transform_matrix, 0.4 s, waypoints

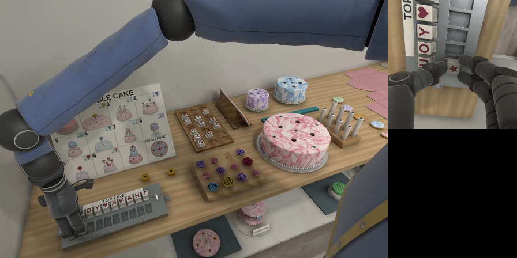R 757 174 904, -1 2 -100, -86 52 2, 16, tips 0 -19 177, 15 19 178, -15 20 178. Camera 244 271 1563, 46 -62 -64, -82 -57 -3
matrix: -0.518 -0.855 -0.008 0.757 -0.855 0.518 0.017 0.174 -0.010 0.016 -1.000 0.904; gripper: 0.016; thumb: 0.000 -0.019 0.177; index: 0.015 0.019 0.178; middle: -0.015 0.020 0.178

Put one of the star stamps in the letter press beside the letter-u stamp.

matrix: -0.533 -0.846 0.000 0.757 -0.846 0.533 0.021 0.174 -0.018 0.011 -1.000 0.897; gripper: 0.001; thumb: 0.000 -0.013 0.175; index: 0.015 0.015 0.177; middle: -0.015 0.015 0.177
